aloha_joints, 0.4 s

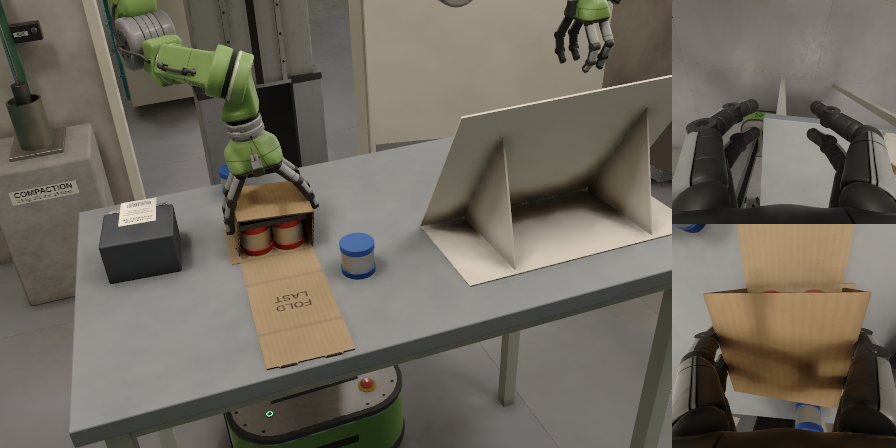R joints -20 -47 55 89 149 115 -104, 312 -82 56, 1 13 -99, -7 -99 -13, 126, tips 18 -75 146, 18 75 146, -18 75 146, -18 -75 146. L joints 85 5 51 49 131 132 -130, 119 676 140, 0 0 -100, 100 7 0, 57, tips 19 36 146, 18 -36 146, -18 -37 146, -18 37 146. Torso joints 844. Base. Camera 1331 -252 635, -82 23 -52, 31 95 -8
[1.489, 0.090, 0.887, 0.852, 2.294, 2.311, -2.267, 0.45, 0.019, 0.036, 0.146, 0.018, -0.036, 0.146, -0.018, -0.037, 0.146, -0.018, 0.037, 0.146, -0.346, -0.816, 0.957, 1.551, 2.593, 2.007, -1.810, 1.00, 0.018, -0.075, 0.146, 0.018, 0.075, 0.146, -0.018, 0.075, 0.146, -0.018, -0.075, 0.146, 0.844, 0.000, 0.000, 0.000]

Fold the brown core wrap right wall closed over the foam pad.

[1.489, 0.090, 0.887, 0.852, 2.293, 2.311, -2.267, 0.45, 0.019, 0.037, 0.146, 0.018, -0.037, 0.146, -0.018, -0.038, 0.146, -0.018, 0.038, 0.146, -0.302, -0.819, 0.931, 1.560, 2.656, 1.964, -1.832, 0.93, 0.018, -0.056, 0.152, 0.018, 0.054, 0.153, -0.018, 0.054, 0.153, -0.018, -0.046, 0.153, 0.844, 0.000, 0.000, 0.000]
